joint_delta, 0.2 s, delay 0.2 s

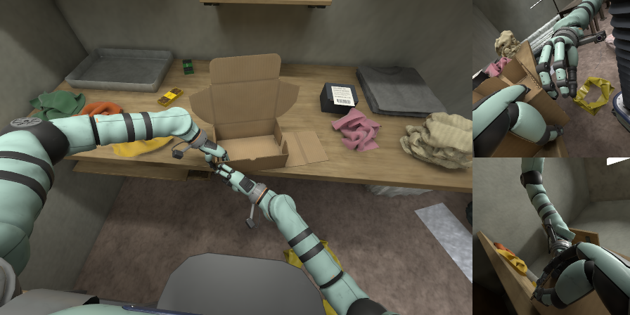R joints 9 7 -34 93 113 -26 -92, 410 90 839, 44 73 -53, 28 45 85, 27, tips 13 20 104, 17 59 105, 2 61 105. L joints 67 50 -81 86 130 -54 -35, 452 110 818, -20 -2 -98, -11 99 0, 8, tips 11 -30 104, 17 -51 105, 4 -50 104. Torso joints 258. Base. Head 6 49. Camera 124 8 1373, 56 6 -83, 10 -100 -1

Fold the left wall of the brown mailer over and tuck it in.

R505499503494501500502501t500499500i500500500m501501501 L495497500495502500495492t500496499i500501500m500501500 B500500500 E500500
